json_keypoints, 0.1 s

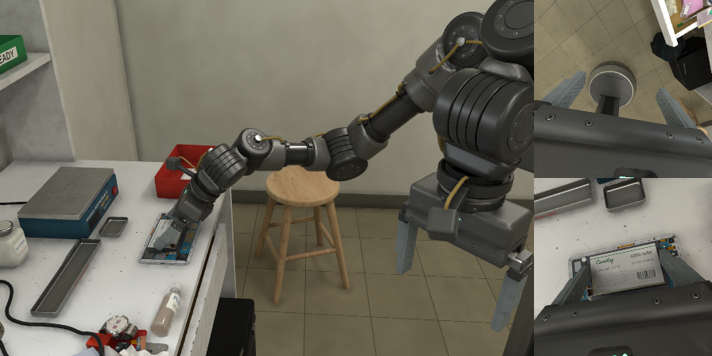R 541 -652 24, 47 -45 -76, -70 -71 -1, 107. L 527 -6 275, 0 0 -100, 0 -100 0, 110. Camera 960 191 656, -56 -67 -49, -76 65 -1
{"right": {"points": [484.6, -597.6, 114.7, 585.5, -606.7, 24.3, 496.1, -697.2, 23.2]}, "left": {"points": [527.6, -6.1, 394.7, 527.5, -71.0, 274.7, 527.4, 59.0, 274.7]}}

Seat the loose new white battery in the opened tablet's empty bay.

{"right": {"points": [484.7, -596.5, 113.7, 587.2, -605.1, 24.0, 495.9, -697.6, 22.7]}, "left": {"points": [527.5, -6.1, 394.6, 527.5, -71.1, 274.6, 527.4, 58.9, 274.6]}}
